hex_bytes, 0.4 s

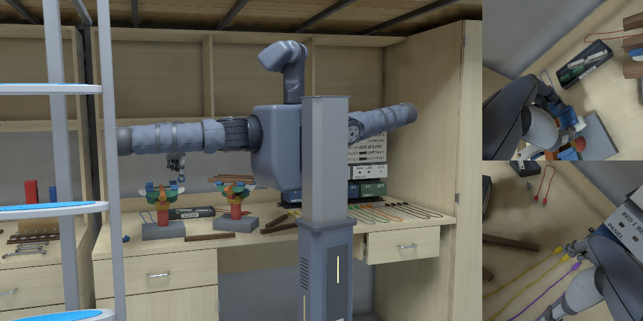R 316 321 1757, -10 96 -25, -67 12 73, 96, tips 15 -12 123, 21 106 124, 4 106 125, -13 107 122, -28 104 102. L -249 243 1575, 0 100 1, 24 1 -97, 15, tips 15 -26 124, 15 -67 125, 6 -44 69, -10 -41 61, -21 -40 55. Base. Camera 478, 0 11 99, 100 2 0

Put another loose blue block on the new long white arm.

8008008008008008000008008008008008008008008008008008008008008008007F87FF8D2800800800FEC800800800800800800800800800800800800800800800800800800
